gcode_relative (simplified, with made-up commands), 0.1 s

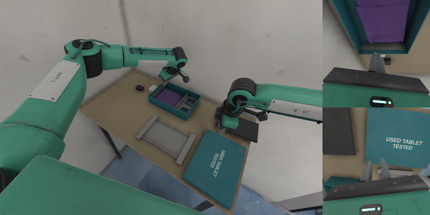R 505 -121 911, 0 0 -100, -100 -1 0, 21. L 749 193 904, 21 35 -91, -85 53 1, 0. Base. Head 17 48. Camera 132 23 1401, 64 20 -74, 30 -96 0

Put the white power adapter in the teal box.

T2 G91 G1 X3.4 Y11.0 Z-2.0 A-2.7 B1.4 C1.8 S37.3
